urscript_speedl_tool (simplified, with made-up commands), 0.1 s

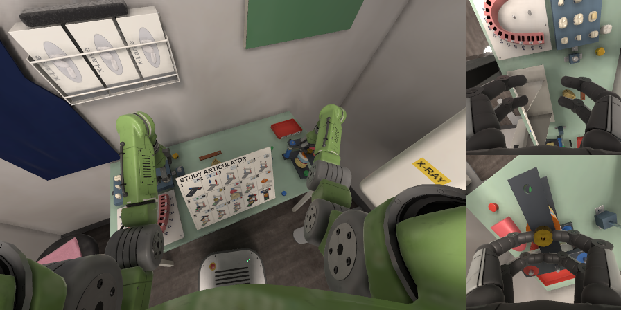R 397 723 527, 1 100 6, -100 0 8, 20, tips 18 -18 130, 18 19 130, -18 6 126, -18 -6 126. L -269 599 330, 0 100 0, -16 0 99, 49, tips 18 32 130, 18 -32 131, -18 -32 130, -18 32 131. Base. Head -7 56. Camera 1665, 0 83 56, 100 0 0

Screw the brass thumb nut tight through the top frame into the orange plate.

right: speedl(in_tool([0.005, -0.040, -0.001, 0.15, 0.03, 2.06]), a=5)
right: rq_move(243)
right: set_thumb([0.000, 0.000, 0.000])
right: set_index([0.000, 0.000, 0.000])
right: set_middle([0.000, 0.000, 0.000])
right: set_ring([0.000, 0.000, 0.000])
left: speedl(in_tool([0.000, 0.000, 0.000, 0.00, 0.00, 0.00]), a=5)
left: rq_move(157)
left: set_thumb([0.000, 0.000, 0.000])
left: set_index([0.000, 0.000, 0.000])
left: set_middle([0.000, 0.000, 0.000])
left: set_ring([0.000, 0.000, 0.000])
set_base([0.000, 0.000, 0.00])
set_head([0.00, 0.00])
